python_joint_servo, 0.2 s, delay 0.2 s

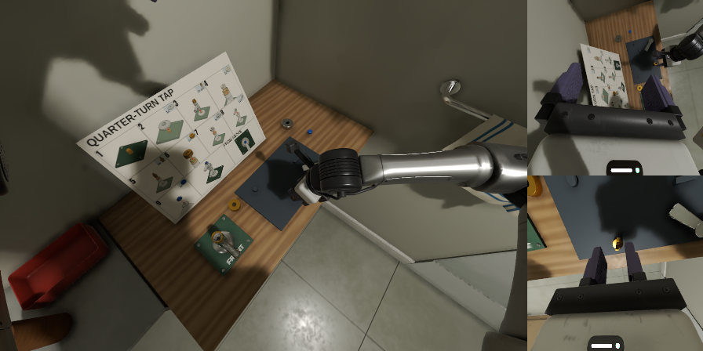R joints 93 45 -102 129 -108 66 43, 434 -121 91, 24 24 -94, 70 -72 0, 31. L joints 99 26 -40 92 -95 100 -4, 530 104 518, 48 -54 -70, -87 -42 -27, 94. Torso joints 261. Base. Head -4 62. Camera 225 -5 572, 47 -4 -88, -8 -100 0
right.servo_j([1.624, 0.785, -1.781, 2.245, -1.887, 1.153, 0.758])
right.gripper.move(0.031)
left.servo_j([1.723, 0.447, -0.700, 1.609, -1.663, 1.741, -0.068])
left.gripper.move(0.094)
torso.move(0.261)
base.move(0.000, 0.000, 0.000)
head.move(-0.077, 1.075)

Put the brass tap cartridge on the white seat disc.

right.servo_j([1.611, 0.776, -1.780, 2.246, -1.919, 1.170, 0.836])
head.move(-0.074, 1.073)
